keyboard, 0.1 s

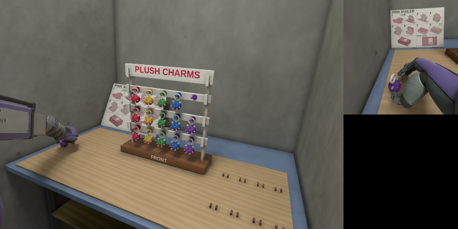R -522 463 971, -48 77 42, 65 0 76, 46, tips 15 17 122, 24 78 123, 6 78 123, -9 32 78, -18 32 70. Base. Camera 515, 1 30 95, 100 -4 0

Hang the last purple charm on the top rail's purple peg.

> a2 f5 w3
